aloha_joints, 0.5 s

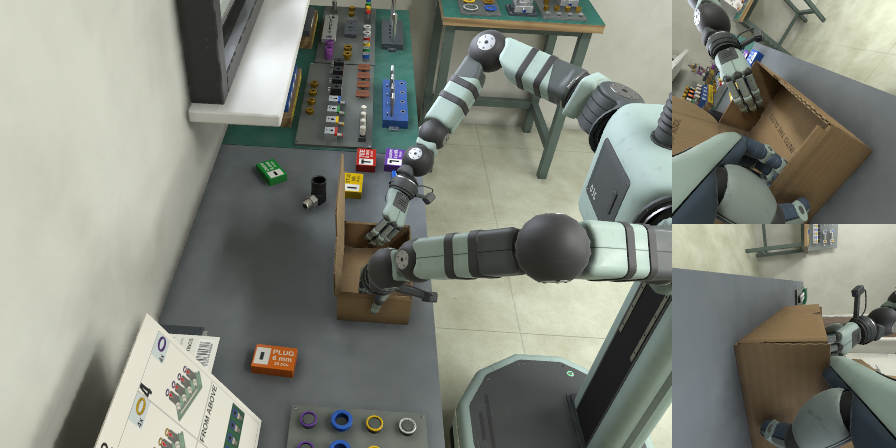R joints 103 43 40 105 -11 -3 -135, 526 -92 27, 58 21 -78, -8 98 20, 5, tips 10 28 104, 18 44 105, 4 45 106, -11 47 102. L joints 117 25 33 91 7 -27 -100, 529 108 43, 11 6 -99, -5 100 6, 18, tips 12 -24 103, 17 -53 104, 4 -56 103, -10 -58 102. Torso joints 655. Base. Camera 586 908 936, 2 -76 -66, -100 -6 3
[2.035, 0.432, 0.582, 1.581, 0.125, -0.479, -1.739, 0.22, 0.012, -0.024, 0.103, 0.017, -0.053, 0.104, 0.004, -0.056, 0.103, -0.010, -0.058, 0.102, 1.797, 0.759, 0.701, 1.836, -0.197, -0.051, -2.361, 0.06, 0.010, 0.028, 0.104, 0.018, 0.044, 0.105, 0.004, 0.045, 0.106, -0.011, 0.047, 0.102, 0.655, 0.000, 0.000, 0.000]

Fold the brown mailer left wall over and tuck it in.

[2.012, 0.476, 0.561, 1.634, 0.062, -0.370, -1.817, 0.00, 0.016, -0.050, 0.093, 0.017, -0.039, 0.099, 0.004, -0.049, 0.102, -0.010, -0.053, 0.102, 1.761, 0.750, 0.698, 1.809, -0.218, -0.051, -2.385, 0.00, 0.014, 0.039, 0.101, 0.017, 0.037, 0.102, 0.004, 0.040, 0.104, -0.011, 0.044, 0.101, 0.654, 0.000, 0.000, 0.000]
